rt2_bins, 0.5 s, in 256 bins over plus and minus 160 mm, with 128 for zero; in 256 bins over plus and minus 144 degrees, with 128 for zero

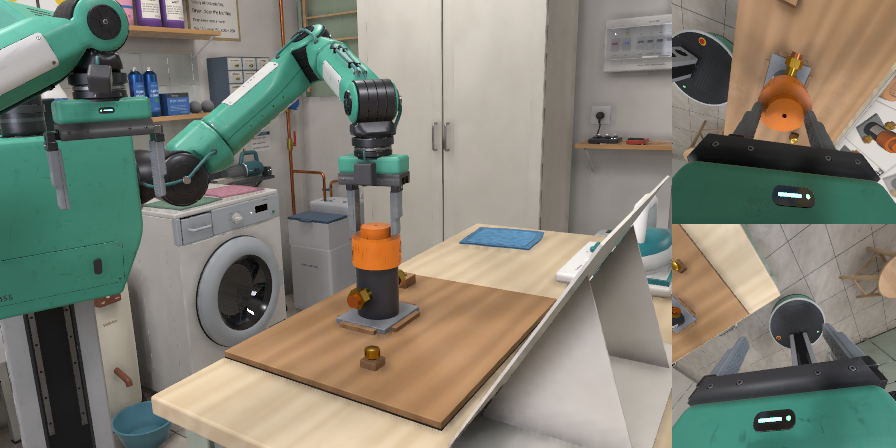R 420 60 292, 0 0 -100, 0 -100 0, 110. L 432 475 179, 0 0 -100, 87 49 0, 63. Camera 1206 -100 413, -82 52 -23, 55 84 -5

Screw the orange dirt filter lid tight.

0 128 128 128 128 128 128 0 129 129 128 128 128 120 163
